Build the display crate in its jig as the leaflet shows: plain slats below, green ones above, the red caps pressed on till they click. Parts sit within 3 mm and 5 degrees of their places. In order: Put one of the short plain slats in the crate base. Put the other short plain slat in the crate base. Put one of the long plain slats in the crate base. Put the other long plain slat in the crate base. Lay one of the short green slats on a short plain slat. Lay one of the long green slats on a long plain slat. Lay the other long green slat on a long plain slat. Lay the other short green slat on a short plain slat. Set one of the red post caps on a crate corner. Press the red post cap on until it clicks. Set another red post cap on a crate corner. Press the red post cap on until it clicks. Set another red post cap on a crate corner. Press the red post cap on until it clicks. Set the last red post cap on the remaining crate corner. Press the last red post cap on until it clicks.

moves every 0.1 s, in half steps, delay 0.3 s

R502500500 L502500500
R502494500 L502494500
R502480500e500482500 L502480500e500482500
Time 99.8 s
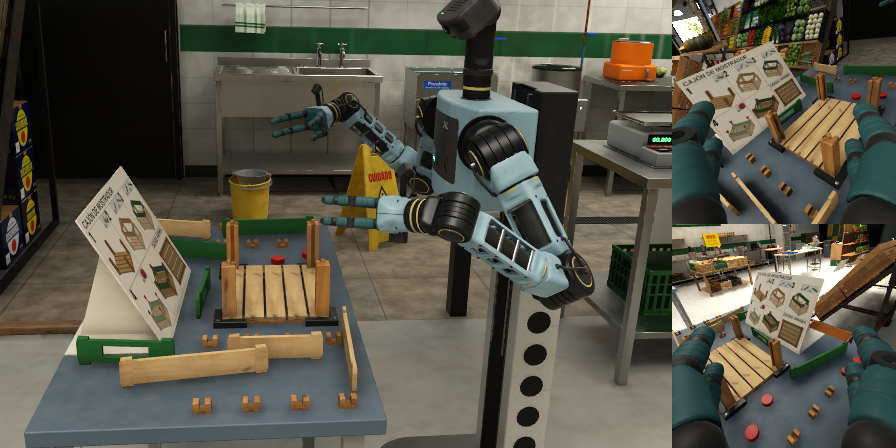C518 R474587730439516422422507562112t519434631i519566631m481566631r481434631e568626770 L508598577422516561563526574112t519566631i519434631m481434631r481566631e609628575

R502460500e498462500 L502460500e500464498
R502444500e498448502 L502444500e498448498
R502436500e496442504 L502436500e498444496
R502438500e498442502 L502438500e498444496
R502444500e500446500 L502444500e500444500
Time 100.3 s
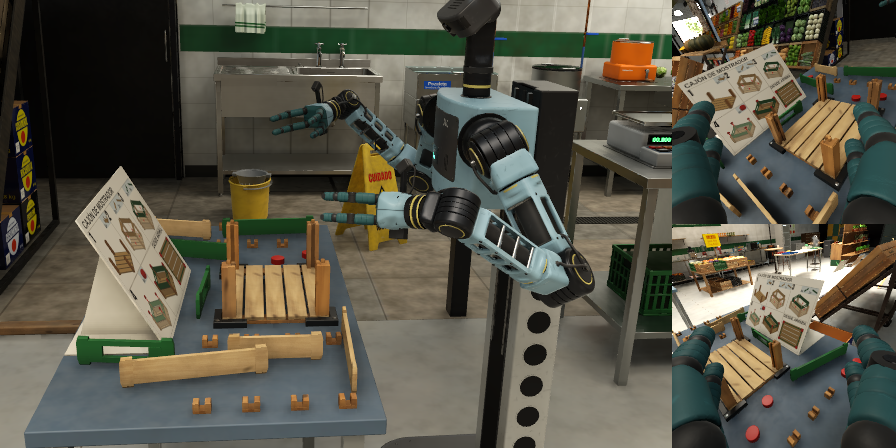C518 R474584730439516422422507562112t519434631i519566631m481566631r481434631e567621770 L508594577422516561563526574112t519566631i519434631m481434631r481566631e609623575

R502458500e505452493 L502458500e503448508
hold
hold
R502496502
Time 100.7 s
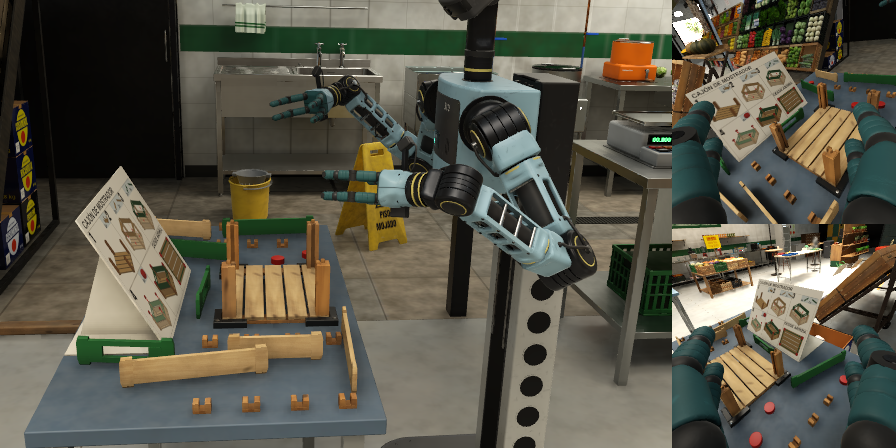C518 R474574730439516422422507562112t519434631i519566631m481566631r481434631e567612770 L508584577422516561563526574112t519566631i519434631m481434631r481566631e609614574

hold
hold
hold
L496506498500496498500t500492500i500509500m500509500r500491500
L490516497497492492500t500488500i500512500m500512500r500488500
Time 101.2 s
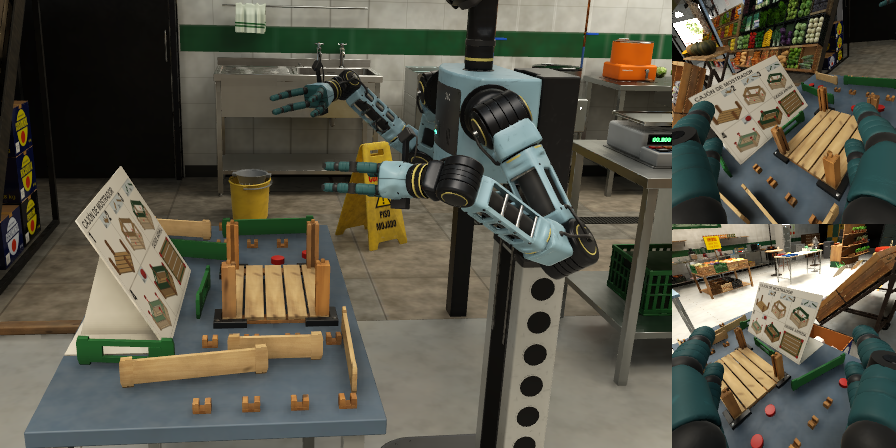C518 R474572730439516422422507562112t519434631i519566631m481566631r481434631e568610770 L508582577422516561563526574112t519566631i519434631m481434631r481566631e609612575

L477532492496484484500t500488500i500512500m500512500r500488500
L467546489494478479500t500489500i500511500m500511500r500489500
L458558484493472473500t500489500i500511500m500511500r500489500
L454566483493468469500t500489500i500511500m500511500r500489500
L452570481490466467500t500489500i500511500m500511500r500489500
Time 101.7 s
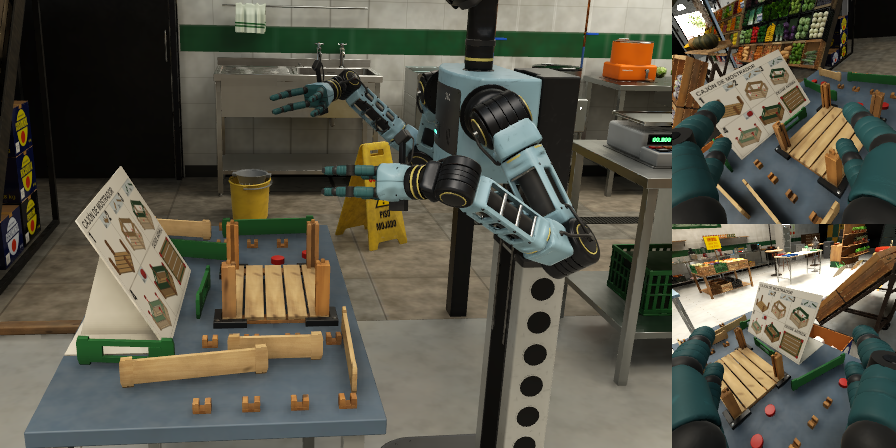C518 R474572730439516422422507562112t519434631i519566631m481566631r481434631e568610770 L506585576420521556560523577093t519554631i519445631m481445631r481555631e610611574

L450572481490464467500t500489500i500511500m500511500r500489500
L450572481490464467500t500489500i500511500m500511500r500489500
L450572481490464467500t500488500i500511500m500511500r500489500
L450572481492464467500t500488500i500512500m500512500r500488500
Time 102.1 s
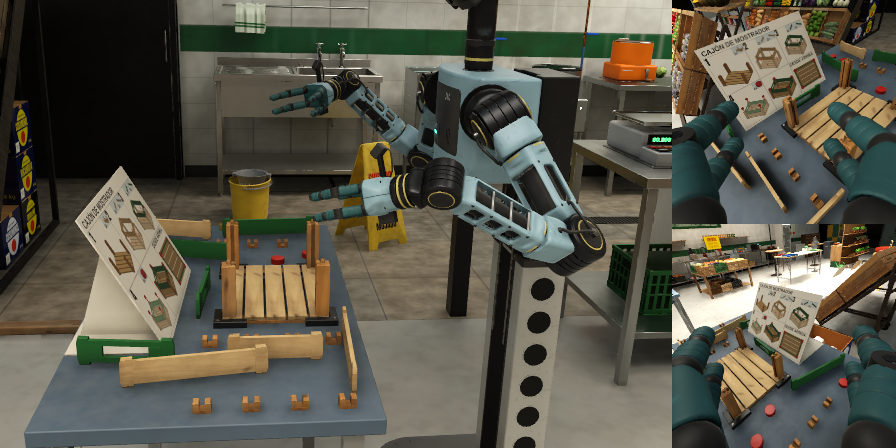C518 R474572730439516422422507562112t519434631i519566631m481566631r481434631e568610770 L498597573417537541550517585068t519541631i519457631m481457631r481543631e610608569

L448570479495464468500t500488500i500512500m500512500r500488500
L448572479498464466500t500487500i500513500m500513500r500487500
L448572479500464466500t500494500i500513500m500513500r500487500
L448572479502464466500t500494500i500506500m500506500r500494500
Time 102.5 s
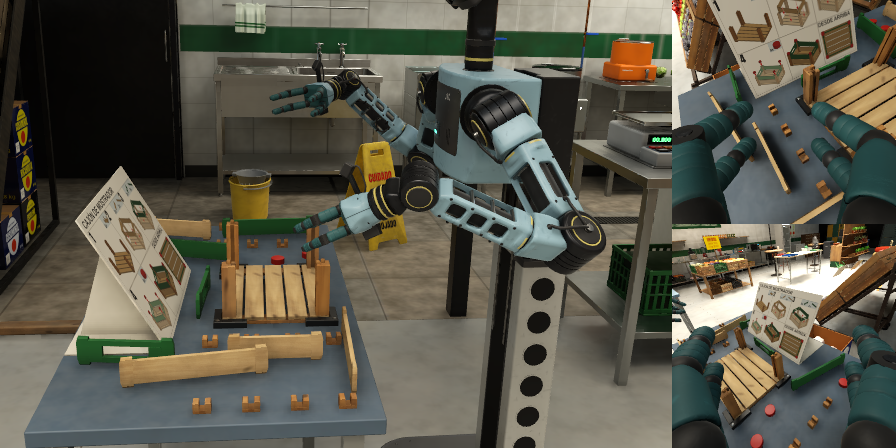C518 R474572730439516422422507562112t519434631i519566631m481566631r481434631e568610770 L489609570419554523535512593041t519527631i519470632m481470632r481530632e605604562

L448570479505464467500t500498499i500503499m500503499r500497499e414502481
L448570479505464467500t500493498i500508497m500508497r500492497e409508492
L448570481505464467500t500499500i500503500m500503500r500497500e404512504
L450568481505466467500i500502500m500502500r500498500e405514512
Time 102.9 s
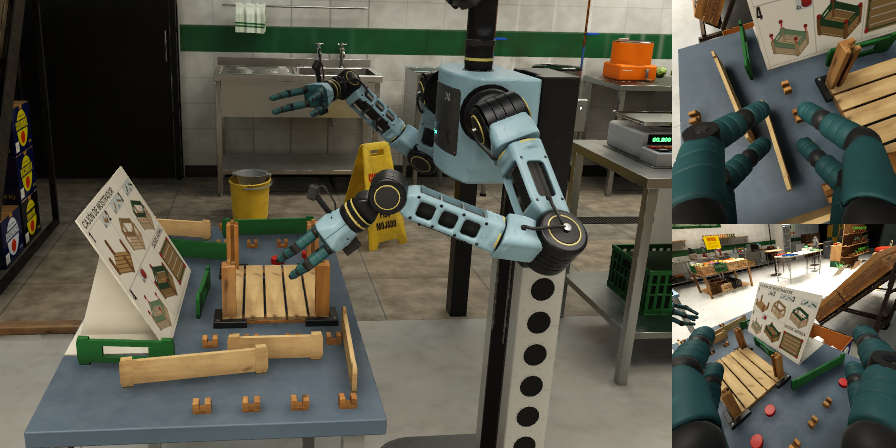C518 R474572730439516422422507562112t519434631i519566631m481566631r481434631e568610770 L480622566428569509518506598020t519518631i519481632m481481632r481519632e592603556

L452564483505468469500
L462552486503474476500
L473536491502482482500
L485520495
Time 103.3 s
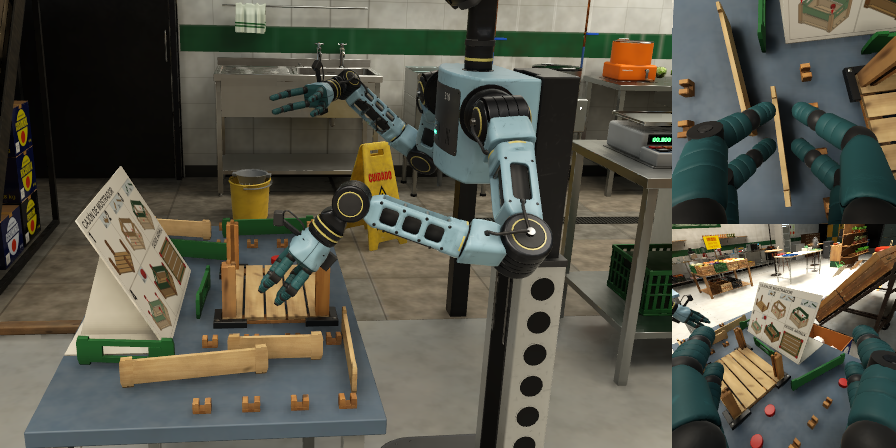C518 R474572730439516422422507562112t519434631i519566631m481566631r481434631e568610770 L472634562441581499500501600014t519515631i519485631m481485631r481515631e577606558

L494508499500494496500
hold
hold
hold
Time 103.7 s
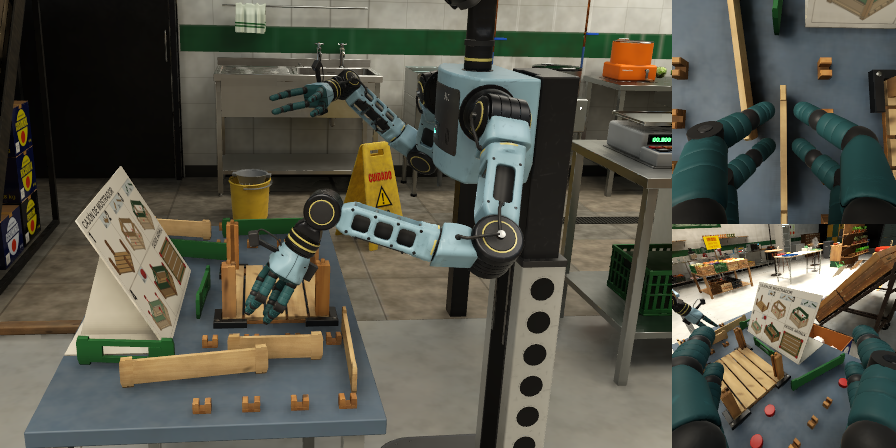C518 R474572730439516422422507562112t519434631i519566631m481566631r481434631e568610770 L468640561450586495490500599015t519516631i519485631m481485631r481515631e570606559

hold
hold
L504498500
hold
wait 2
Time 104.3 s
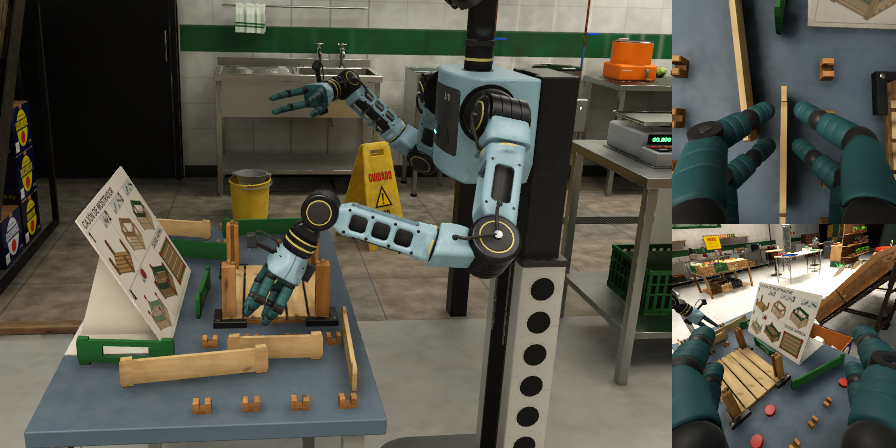C518 R474572730439516422422507562112t519434631i519566631m481566631r481434631e568610770 L467640561450586494489500599015t519516631i519485631m481485631r481515631e570607559

L502516502500500498500
L504536502
L504560502502502498500
L504574500t500497500i500503500m500503500r500497500
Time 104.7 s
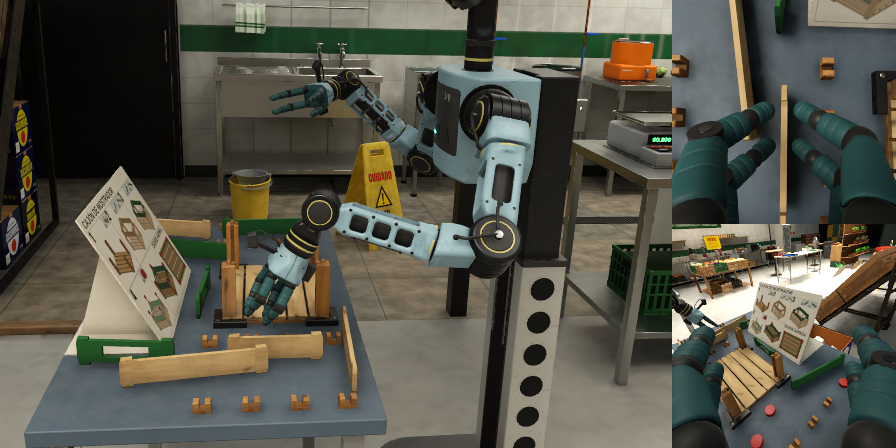C518 R474572730439516422422507562112t519434631i519566631m481566631r481434631e568610770 L468641561450587494489500599015t519516631i519485631m481485631r481515631e570607559

L502570500t500493498i500509497m500509497r500491497
L502556500t500497500i500503500m500503500r500497500e504516518
L502534500t500491496i500513495m500513495r500487495
Lt500486493i500520489m500521489r500479489
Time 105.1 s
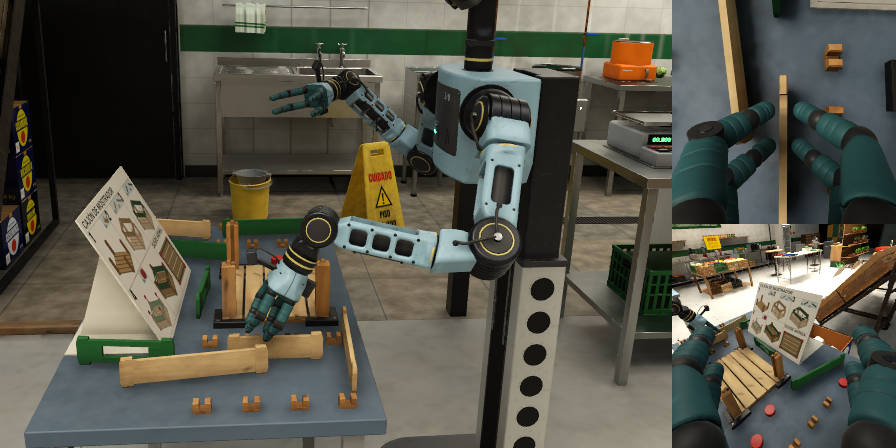C518 R474572730439516422422507562112t519434631i519566631m481566631r481434631e568610770 L468651561451587495490500599010t519513631i519487631m481487631r481513631e571608561

Lt500501500i500498501m500498501r500502501
Lt500499500i500502500m500503500r500497500
Lt500489495i500518491m500518491r500482491
L502502500t500478488i500533479m500533479r500467479
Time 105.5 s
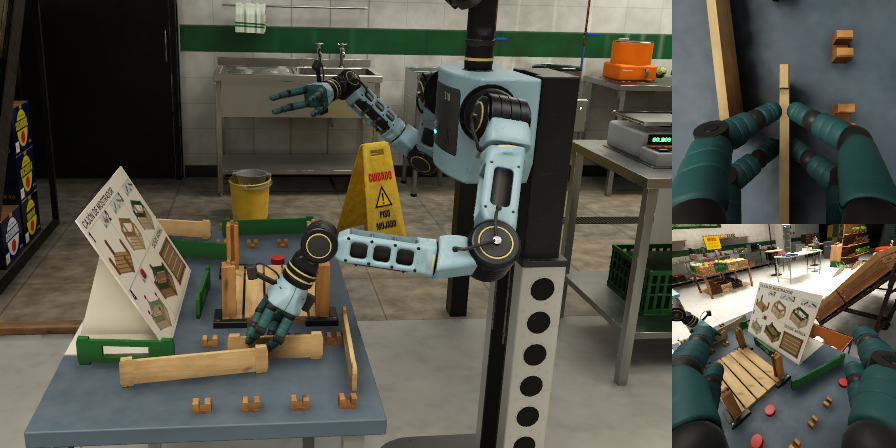C518 R474572731439516422422507562112t519434631i519566631m481566631r481434631e568610770 L468655561451587495490500599003t519510630i519491629m481490629r481510629e571610563

Lt500476485i500536473m500536473r500464473
Lt500478487i500533476m500533476r500466476
L502492500t500479488i500532477m500532477r500468477
L502482500t500480489i500531478m500531478r500468478
L502464500
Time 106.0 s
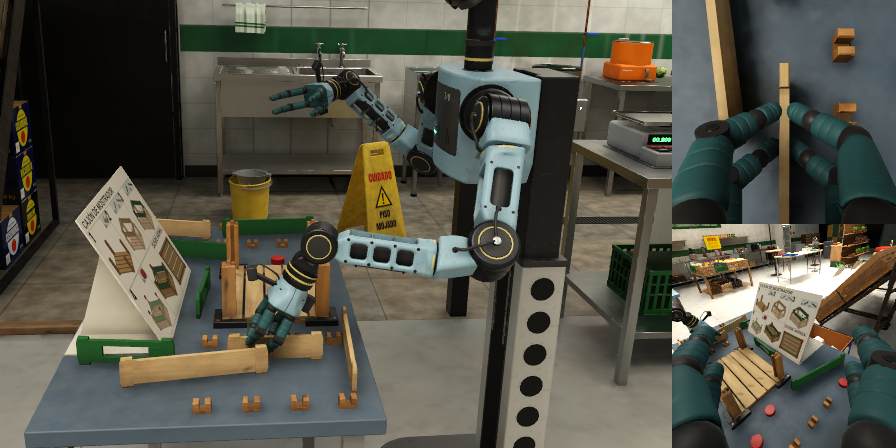C518 R474572730439516422422507562112t519434631i519566631m481566631r481434631e568610770 L468656561451587495490500599001t519509629i519491629m481491630r481509630e571610563

L502448500i500531479
L502436500
L502434500
L502444500
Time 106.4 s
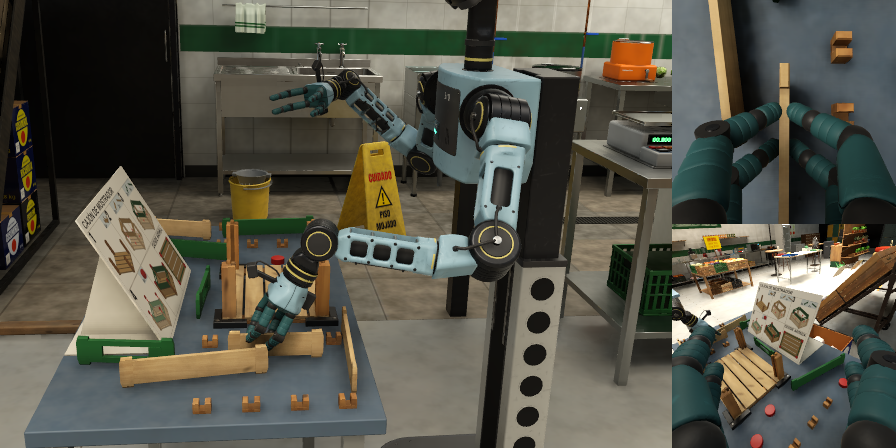C518 R474572730439516422422507562112t519434631i519566631m481566631r481434631e568610770 L468653561451587495490500599001t519509629i519491629m481491630r481509630e571609561

L502460500t500481489m500531479r500469479
L500476500
hold
hold
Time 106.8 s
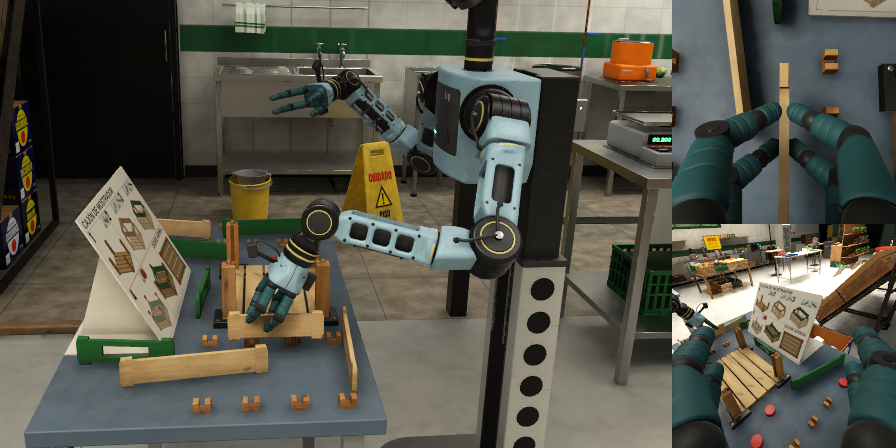C518 R474572730439516422422507562112t519434631i519566631m481566631r481434631e568610770 L468643561451587495490500599001t519509629i519491630m481491630r481509630e571606559

hold
hold
L503490512e497506506
L501480526
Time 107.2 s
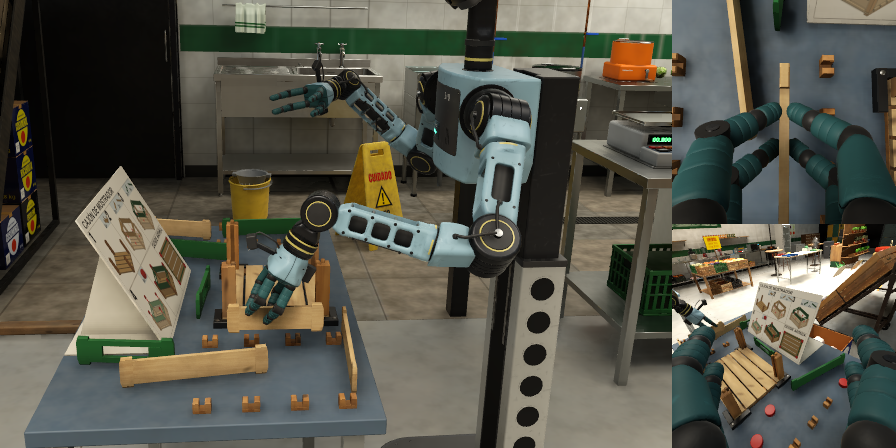C518 R474572730439516422422507562112t519434631i519566631m481566631r481434631e568610770 L468641561451587495490500599001t519509629i519491629m481491630r481509630e570606559

L499460552
L496442575
L494428593
L493422603e443506528
L493418609e434496525
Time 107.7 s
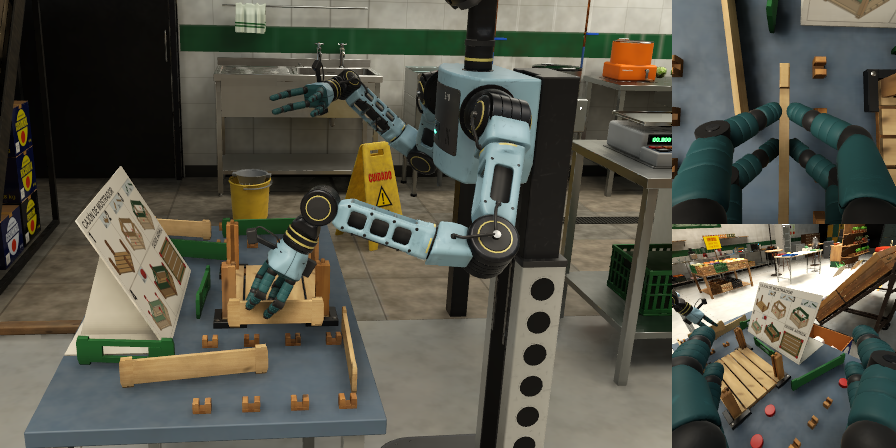C518 R474572730439516422422507562112t519434631i519566631m481566631r481434631e568610770 L467637566451587495490500599001t519509629i519491629m481491630r481509630e568607560

L494418613e427476512
L494426615e424456500
L494438617e420448500
L495452623e418446507
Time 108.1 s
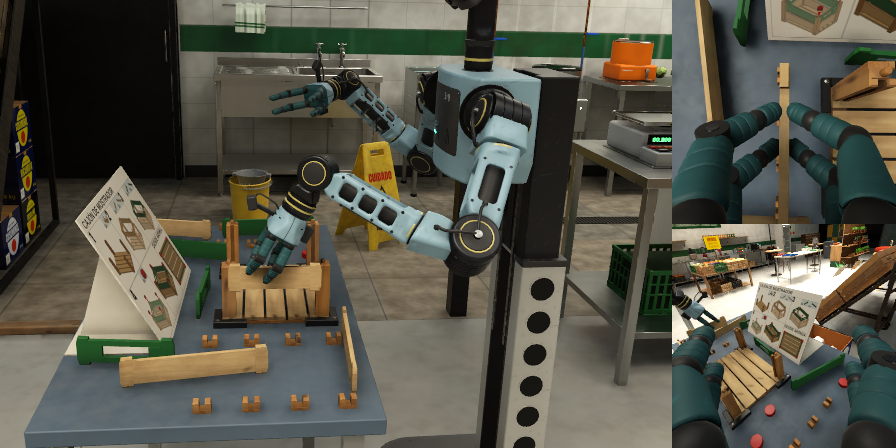C518 R474572730439516422422507562112t519434631i519566631m481566631r481434631e568610770 L466625583451587495490500599001t519509629i519491629m481491630r481509630e558606563

L493466627e418446519
L494480631e417448531
L492490636e418456545
L492498638e419456555
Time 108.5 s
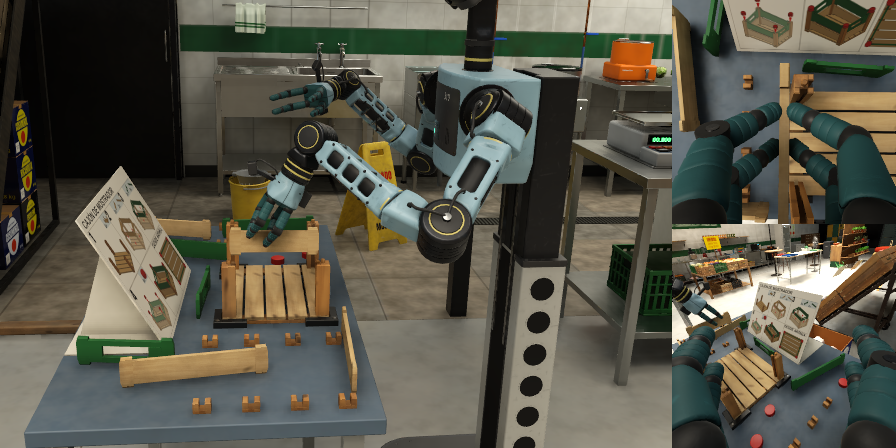C518 R474572730439516422422507562112t519434631i519566631m481566631r481434631e568610770 L464615602451587494489500599001t519509629i519491629m481491630r481509630e545598564

L492502638e422454564
L492504638e428460578
L493506640t500481490m500531478r500468478e433460586
L493508640e440466597
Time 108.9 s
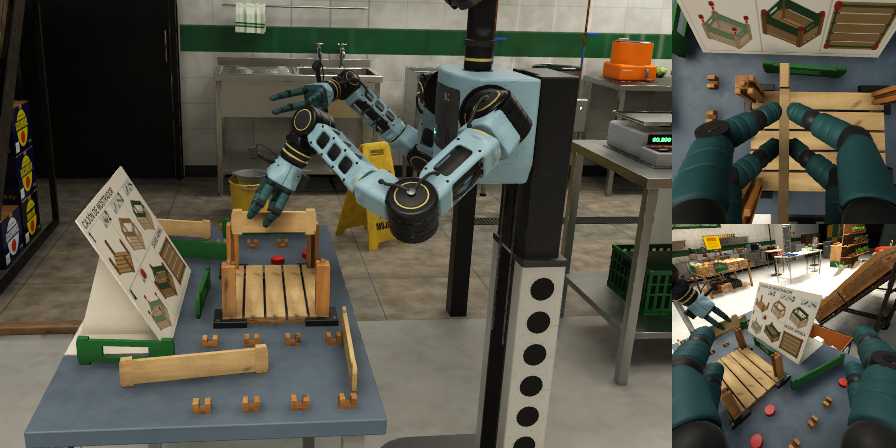C518 R474572731439516422422507562112t519434631i519566631m481566631r481434631e568610770 L462613624451587494489501599001t519509629i519491629m481491630r481509630e531591572

L493510640e446460600
L492510638
L494512633
L496520611
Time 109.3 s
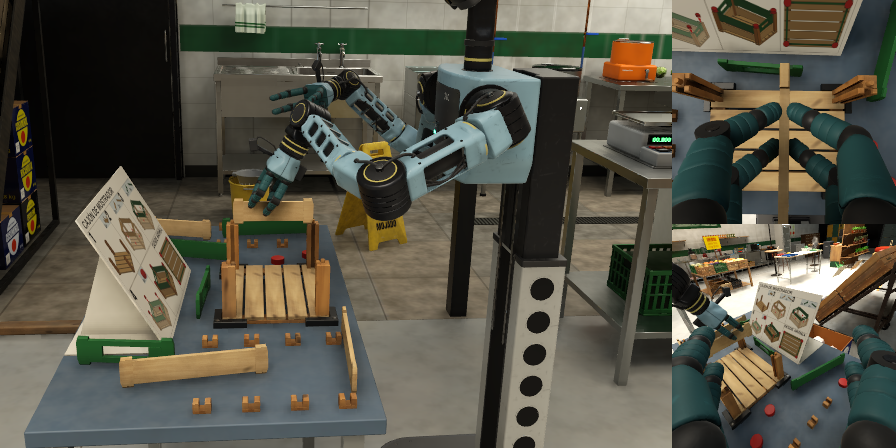C518 R474572731439516422422507562112t519434631i519566631m481566631r481434631e568610770 L460615647451587494489501599001t519509629i519491629m481491630r481509630e521584587

L498528581
L499524546502502500500
hold
hold
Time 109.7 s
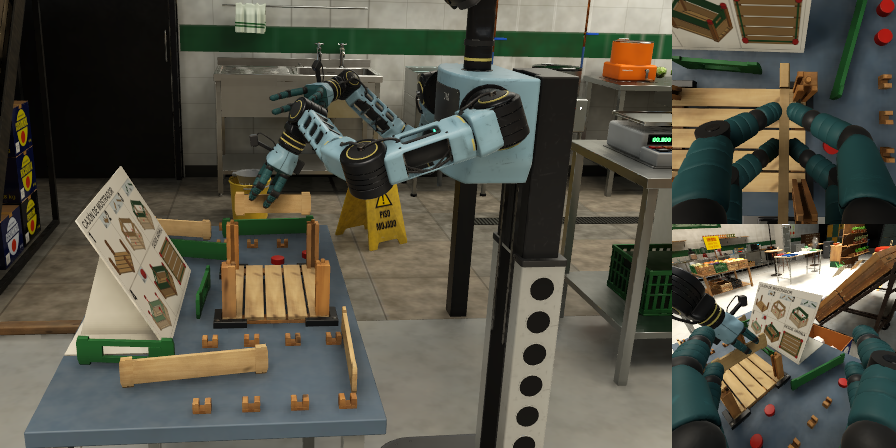C518 R474572731439516422422507562112t519434631i519566631m481566631r481434631e568610770 L458617667451587494489501599001t519509629i519491629m481491630r481509630e517582603

hold
hold
hold
L502506500
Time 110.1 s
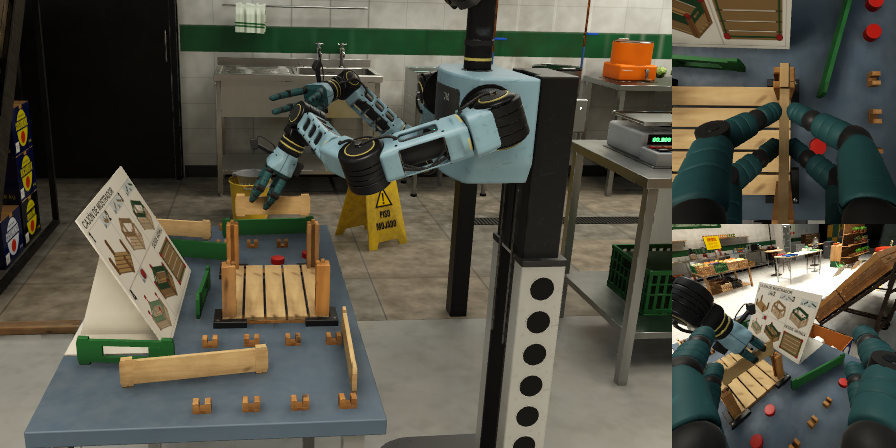C518 R474572731439516422422507562112t519434631i519566631m481566631r481434631e568610770 L458620671452587495490500599001t519509629i519491629m481491630r481509630e517582606

L502514498t500482491r500469478
L502524498500498500500
L502530496
L502540498
L502552498
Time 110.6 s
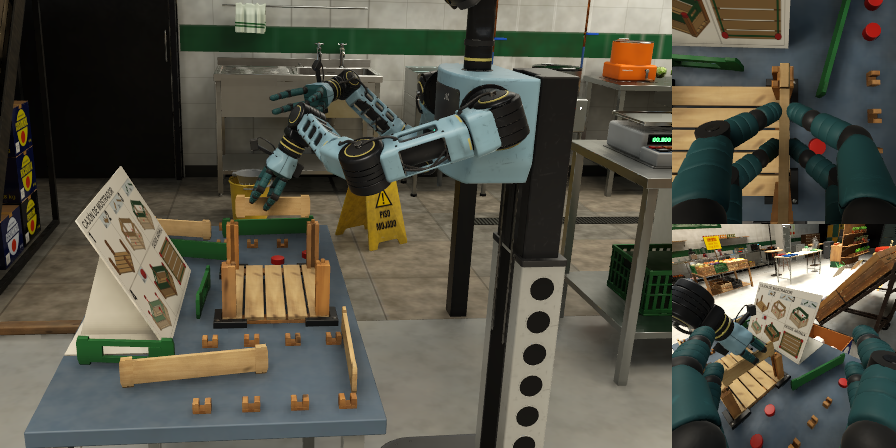C518 R474572731439516422422507562112t519434631i519566631m481566631r481434631e568610770 L458621672452587495490500599001t519509629i519491629m481491630r481509630e517583606

L504568498
L504578498t500482491i500530480m500530479r500470479
L504586500e509520505
L504588500e509516507
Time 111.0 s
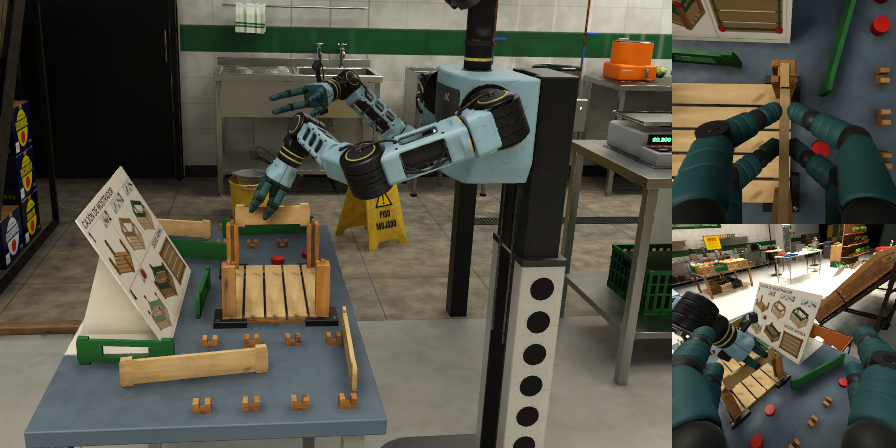C518 R474572731439516422422507562112t519434631i519566631m481566631r481434631e568610770 L457628671452587494489500599001t519509629i519492629m481491630r481509630e518586606

L504584498
L504576498
L504556498
L502536498
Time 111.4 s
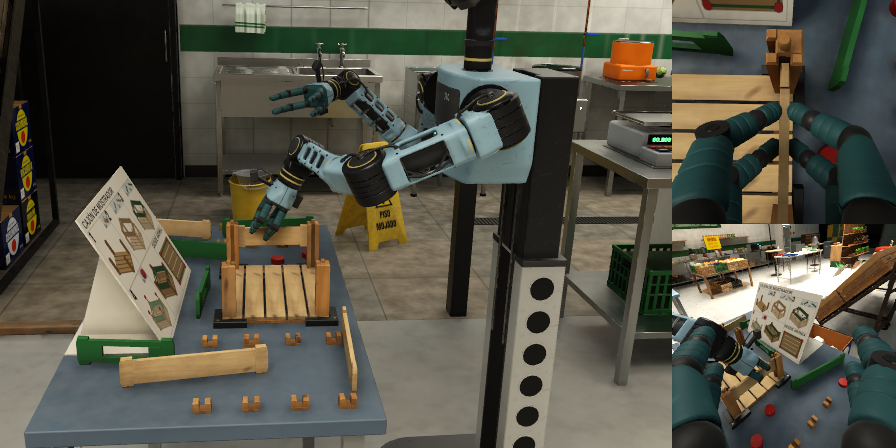C518 R474572731439516422422507562112t519434631i519566631m481566631r481434631e568610770 L457643671452587494489501599001t519509629i519491629m481491630r481509630e520589607

L502520498
L502508498t500487494i500523486m500524486r500476486
Lt500495498i500508496m500509496r500491496
Lt500501500i500499500m500499500r500501500
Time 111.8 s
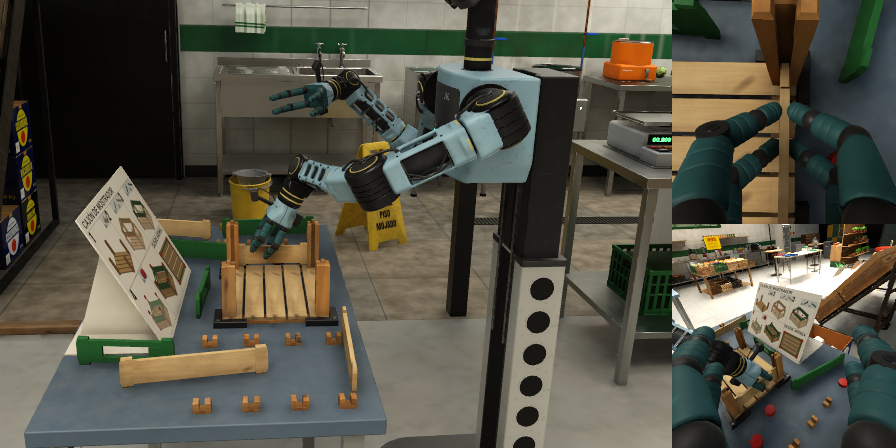C518 R474572731439516422422507562112t519434631i519566631m481566631r481434631e568610770 L458652671452587494489500599001t519509629i519492629m481491630r481509630e521591608

Lt500503500i500497500m500497500r500503500
Lt500505500i500495500m500495500r500505500
Lt500507500i500493500m500493500r500507500
Lt500506501i500493501r500507501
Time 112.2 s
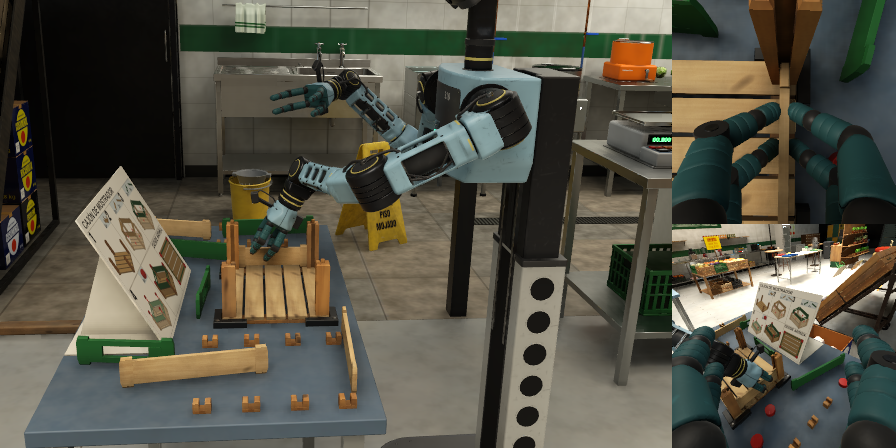C518 R474572731439516422422507562112t519434631i519566631m481566631r481434631e568610770 L458652672451587495489500599005t519510630i519490630m481489630r481510630e521591608

Lm500496501r500505501
Li500498501m500498501
Lt500501501
hold
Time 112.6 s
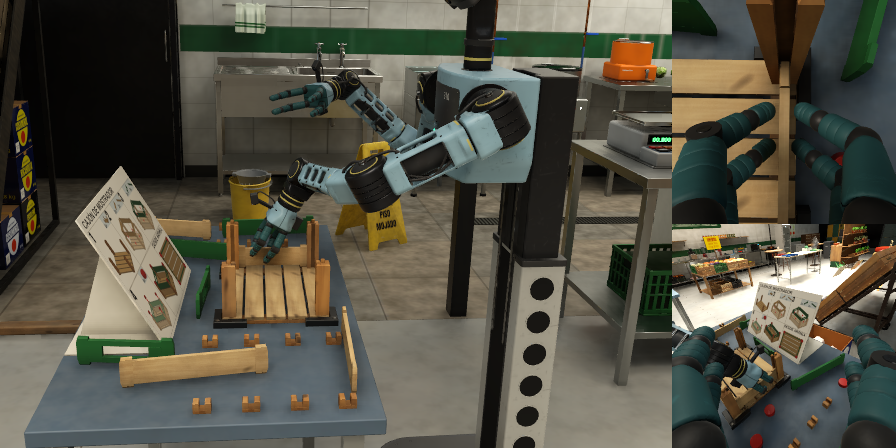C518 R474572731439516422422507562112t519434631i519566631m481566631r481434631e568610770 L458653671452587494489500599018t519517630i519483630m481483630r481517630e521591608

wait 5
L502484498
L504468496
L503442492
L502422484
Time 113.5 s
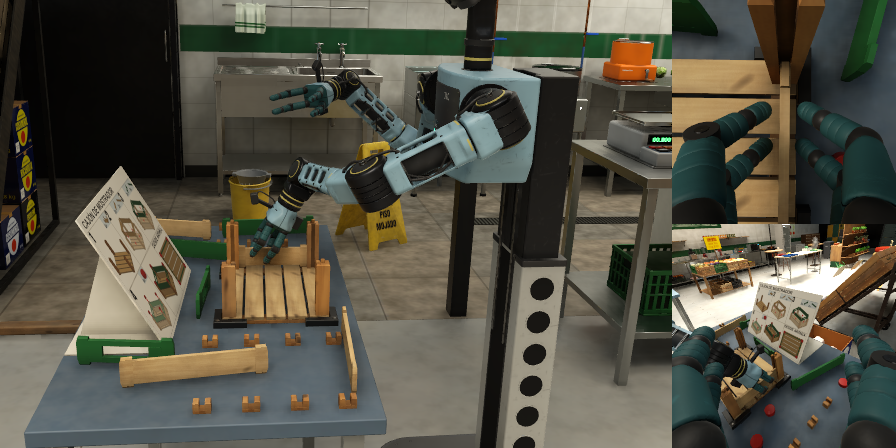C518 R474572731439516422422507562112t519434631i519566631m481566631r481434631e568610770 L458652671452587494489500599021t519519631i519482631m481482631r481518631e521591608

L504414459
L505416433
L506426405
L508434383
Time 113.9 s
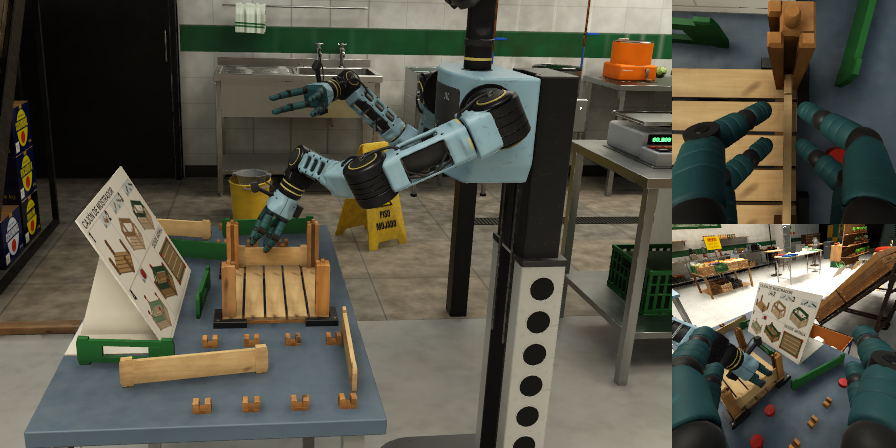C518 R474572731439516422422507562112t519434631i519566631m481566631r481434631e568610770 L458641669451587495489500599021t519519631i519482631m481482631r481518631e519588603

L508442368
L510444362498500500500
L509446360
L509446360
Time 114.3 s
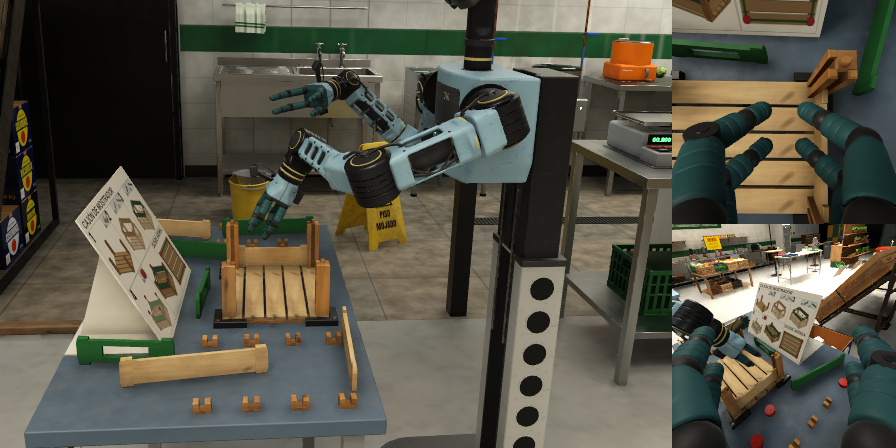C518 R474572731439516422422507562112t519434631i519566631m481566631r481434631e568610770 L459630652451587495489500599021t519519631i519482631m481482631r481518631e521583587

L510448362
L508450370500500500500
L509460394
L506470423
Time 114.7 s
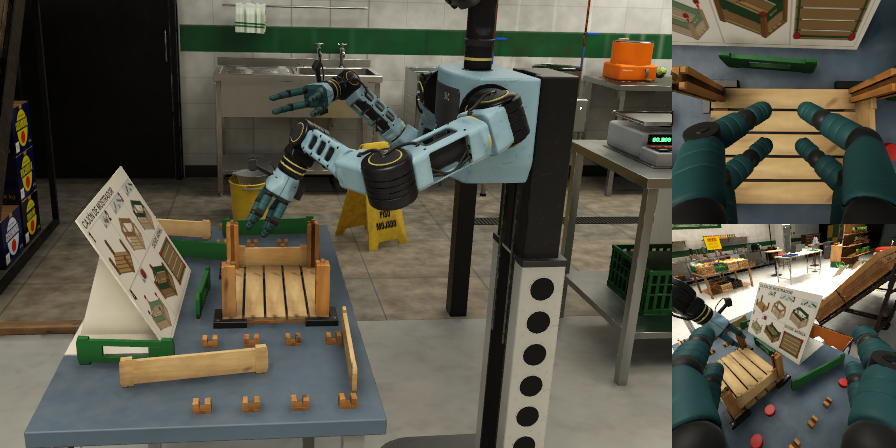C518 R474572731439516422422507562112t519434631i519566631m481566631r481434631e568610770 L460621630451587495490500599021t519519631i519482631m481482631r481518631e528579568

L505482455
hold
hold
L502498496
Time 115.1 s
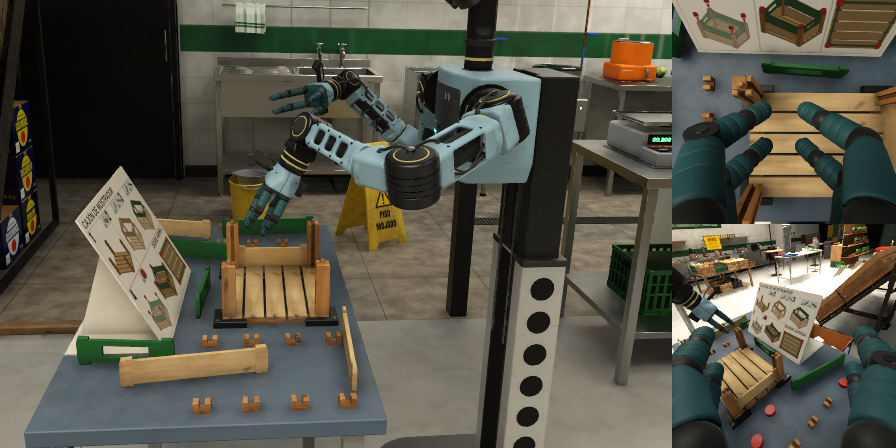C518 R474572730439516422422507562112t519434631i519566631m481566631r481434631e568610770 L461616616451587495490500599021t519519631i519482631m481482631r481518631e535575559

hold
hold
B502502504
B507506516
B514513532
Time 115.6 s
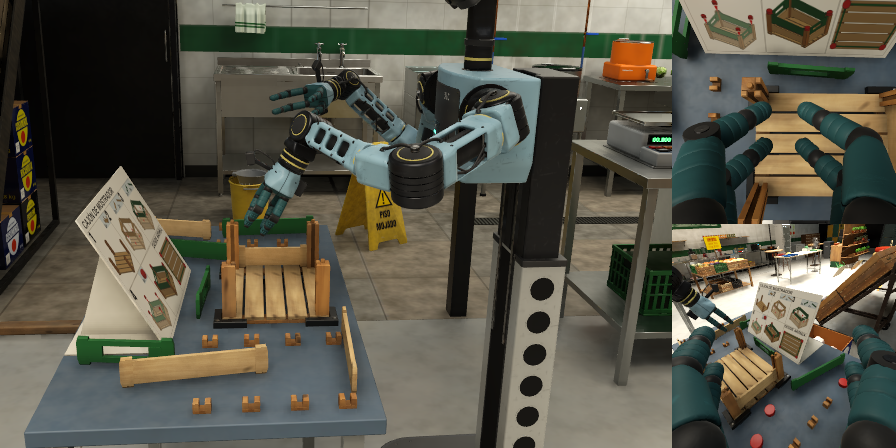C518 R474572731439516422422507562112t519434631i519566631m481566631r481434631e568610770 L461616615451587495490500599021t519519631i519482631m481482631r481518631e536575558

B521519547
B525524558
B528527564
B529528566
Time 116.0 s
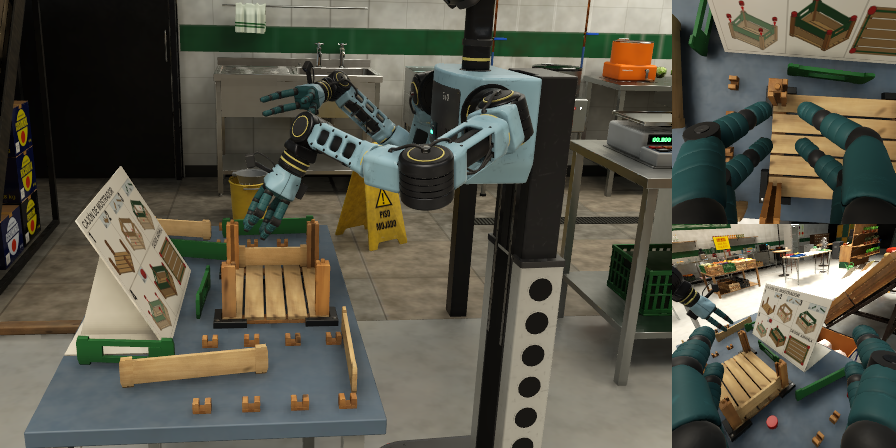C518 R465572715447516417417507555112t519434631i519566631m481566631r481434631e554610761 L462615598451587490481500598021t519519631i519482631m481482631r481518631e541575548

B527526563
B523522555
R506498503 B519517543
B512511528
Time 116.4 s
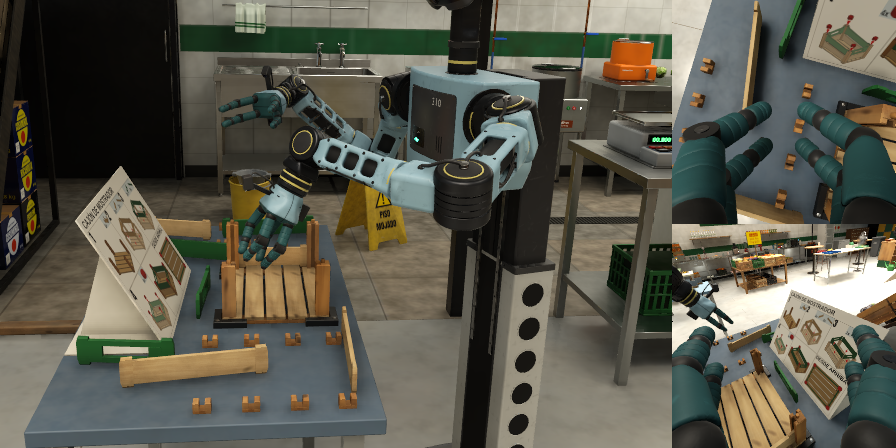C518 R447572674464516408408508538112t519434631i519566631m481566631r481434631e526610738 L467616559454587481462500592021t519519631i519482631m481482631r481518631e556575526

B505505512
hold
hold
hold
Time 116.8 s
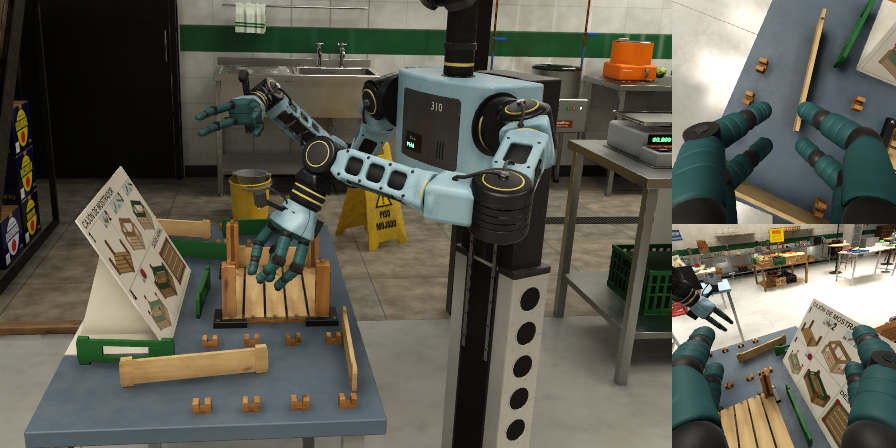C518 R442572654473517405405507529112t519434631i519566631m481566631r481434631e515610726 L473616542456587477453500589021t519519631i519482631m481482631r481518631e564575518

hold
hold
hold
hold
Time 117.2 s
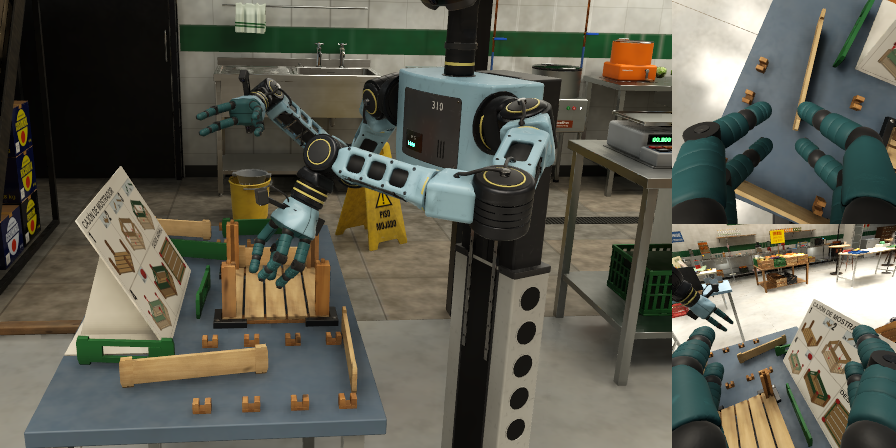C518 R442572655472516405405507529112t519434631i519566631m481566631r481434631e515610726 L473616543456587477454500589021t519519631i519482631m481482631r481518631e563575518

hold
hold
L502500500
hold
